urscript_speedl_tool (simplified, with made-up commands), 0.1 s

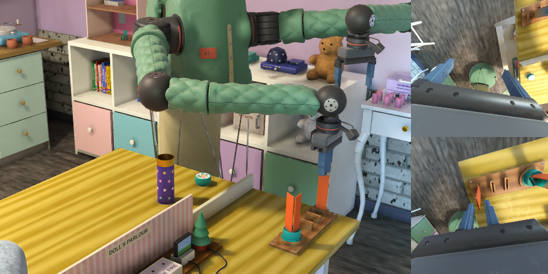R 352 717 1614, 0 100 0, -58 0 -82, 24. L 477 535 1877, 0 100 0, -92 0 -39, 110. Base. Camera 873, 0 36 93, 100 -1 0

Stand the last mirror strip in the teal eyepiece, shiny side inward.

right: speedl(in_tool([0.003, 0.002, 0.044, 0.00, 0.00, 0.00]), a=5)
right: rq_move(200)
left: speedl(in_tool([0.000, 0.000, 0.000, 0.00, 0.00, 0.00]), a=5)
left: rq_move(0)
set_base([0.000, 0.000, 0.00])
